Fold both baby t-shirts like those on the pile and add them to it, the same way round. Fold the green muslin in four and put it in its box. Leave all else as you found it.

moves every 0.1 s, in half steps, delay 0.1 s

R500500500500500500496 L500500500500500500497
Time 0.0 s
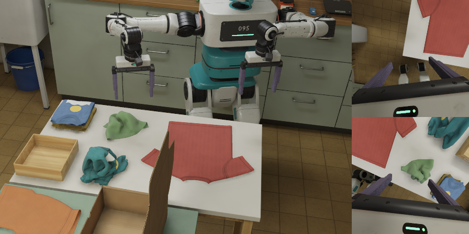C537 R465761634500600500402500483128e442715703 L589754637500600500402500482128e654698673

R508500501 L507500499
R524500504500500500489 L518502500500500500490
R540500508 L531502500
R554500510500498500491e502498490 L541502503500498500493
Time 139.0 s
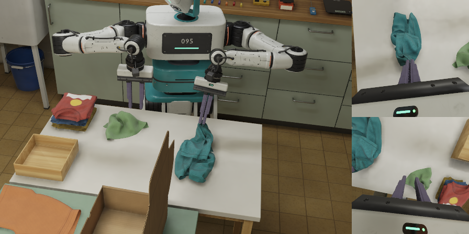C537 R468761617500600500400500508031e400708643 L534778615483592466402488516003e621717640

R501500504500510500500 L507540541506502495500
R501500504500506500500 L505532532505502496500
R501502504500504500500 L503524523503502497500
L500512513
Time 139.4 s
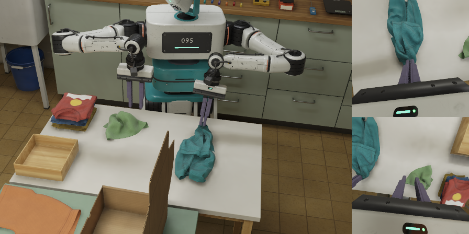C537 R468761618499600500401500515031e399708643 L535787624486594470402490517003e620720639

L501504504
L500500500502500499500
hold
hold
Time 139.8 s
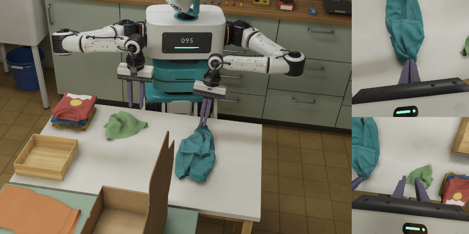C537 R468761618499600500401500516031e399708643 L536789626486595471402491518003e620721639

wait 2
L501502502
L501506502
L503508503
L501508504499500498510
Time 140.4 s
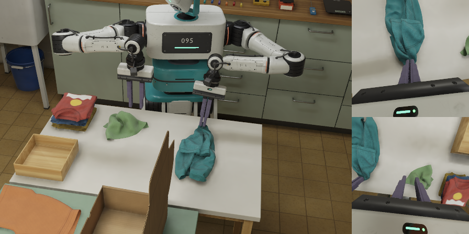C537 R468761618500600500401500516031e399708643 L536789626486595471402491518003e620721639

L502506506499500498504
L501504507500500500508
L501502507500500500500
L501500507500500500509
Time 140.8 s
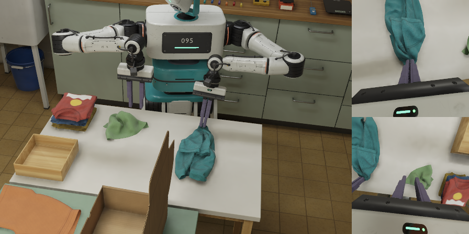C537 R468761618500600500401500516031e399708643 L536790627486595471402491518009e620722639

L501498507
L502496506500500500504
L502496506
L501496504
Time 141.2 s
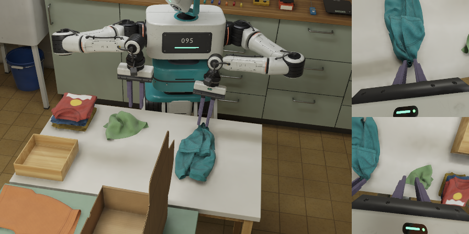C537 R468761618500600500401500516031e399708643 L536790629486595471402492518022e620722639

hold
L498498501
hold
hold
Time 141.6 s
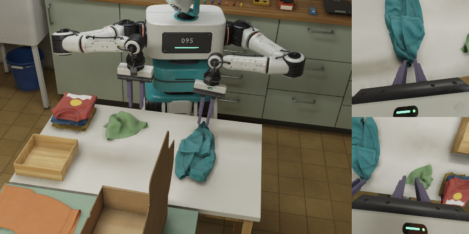C537 R468761618500600500401500516031e399708643 L536790629486595471402492518022e620722639

hold
L500488503502500499500
L501474507505500496505
L501464504509500495500
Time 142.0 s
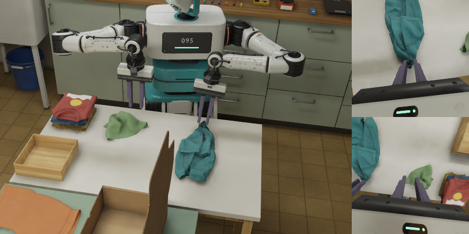C537 R468761618500600500401500516031e399708643 L536788630487595471402492518022e620721639

L502458496509500495509
L505456478512500495500
L510458458513500494509
L512466446513500494500
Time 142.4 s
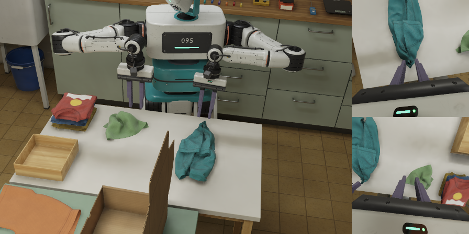C537 R468761618500600500401500516031e399708643 L537779627491597479402494517035e618715638

L512474439512500495500
L509486436512502495500
L508496434511502494500e476496486
L508504431511502494500e472494484
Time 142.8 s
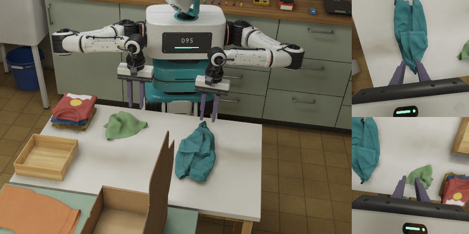C537 R468761618499600500401500516031e399708643 L539774613495599489402497518035e617713637

L506508428509504495500
L505512434509504495500
L504516442509504495500
L502522462505504496500
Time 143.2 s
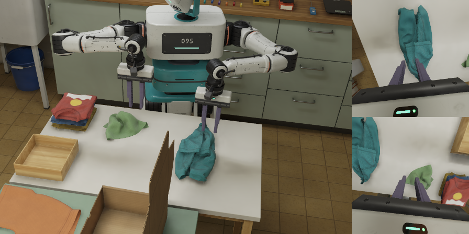C537 R468761618499600500401500516031e399708643 L540776599499600498402499520035e610713634

L500530482503502497500
L499532493
L499532496
L499520498
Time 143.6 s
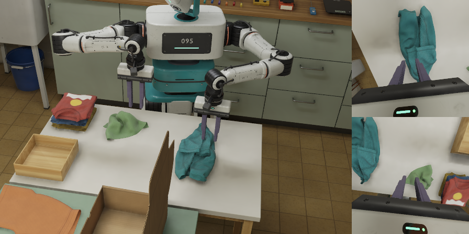C537 R468761618500600500401500516031e399708643 L540782595500600501402500522035e605717631

L500506500
hold
hold
L500506500
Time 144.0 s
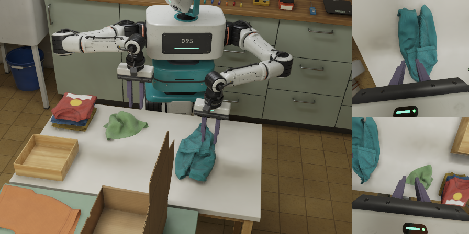C537 R468761618500600500401500516031e399708643 L540784595500600500402500522035e606718631

L500512500
L500518500
L500522500
L500524500
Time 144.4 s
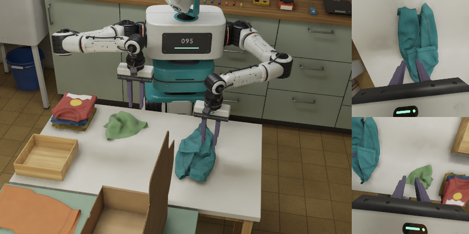C537 R468761618500600500401500516031e399708643 L540787595500600500402500522035e606719631

L500524500
L500520500
L500514500
L500506500
